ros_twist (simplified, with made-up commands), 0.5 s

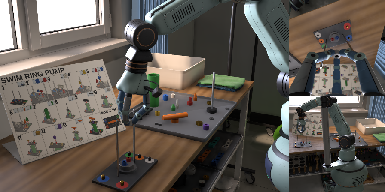R 450 301 181, 14 3 -99, 83 55 14, 15, tips 0 -15 146, 13 8 146, -14 8 146. Base. Camera 119 1156 565, 30 -90 -32, -95 -31 0

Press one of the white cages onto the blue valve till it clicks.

twist: {linear: {x: 0.015, y: 0.012, z: -0.151}, angular: {x: 0.00, y: 0.01, z: 0.02}}
gripper: {position: 0.000}
thumb: {thumb_x: 0.000, thumb_y: 0.000, thumb_z: 0.000}
index: {index_x: 0.000, index_y: 0.000, index_z: 0.000}
middle: {middle_x: 0.000, middle_y: 0.000, middle_z: 0.000}
cmd_vel: {linear: {x: 0.000, y: 0.000}, angular: {z: 0.000}}
